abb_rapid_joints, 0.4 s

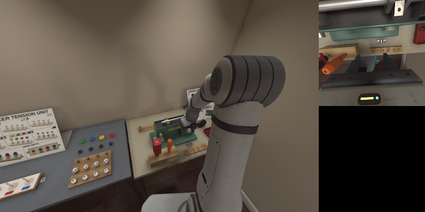R joints 8 16 124 1 40 -25, 472 -54 184, 0 1 -100, 29 -96 -1, 66. Torso joints 482. Base. Camera 10 147 767, 79 -3 -62, -4 -100 0
MoveAbsJ [7.9,16.2,123.6,1.0,40.2,-25.4], vmax, fine, tool0;
g_MoveTo 65.9;
Set_torso [482.4];
Set_base [0.0,0.0,0.0];

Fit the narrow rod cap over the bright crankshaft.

MoveAbsJ [12.9,30.4,121.8,-0.6,27.2,-28.7], vmax, fine, tool0;
